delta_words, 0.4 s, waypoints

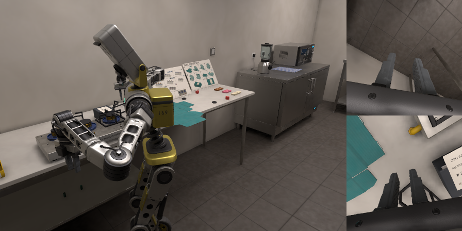R -391 541 1718, 0 100 1, -93 1 -37, 19. L -411 539 804, 0 100 0, 88 0 -47, 30. Base. Camera 702, -1 37 93, 100 3 0

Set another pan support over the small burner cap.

R left 4 down 1 away 5 cw 2 L right 0
